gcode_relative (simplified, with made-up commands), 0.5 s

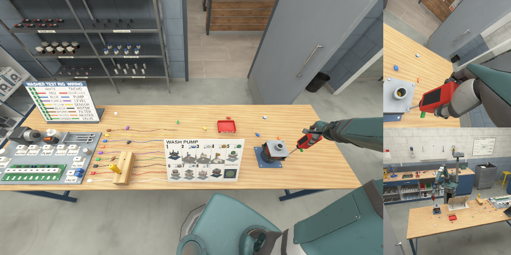R 589 -49 332, 2 -13 -99, 100 6 1, 39, tips 12 19 127, 24 70 125, 3 77 126. Base. Head 35 56. Camera -2 214 915, 46 32 -83, 57 -82 0

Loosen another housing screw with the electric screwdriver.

G91 G1 X-0.9 Y-0.3 Z-16.7 A0.0 B0.0 C0.0 S23.9
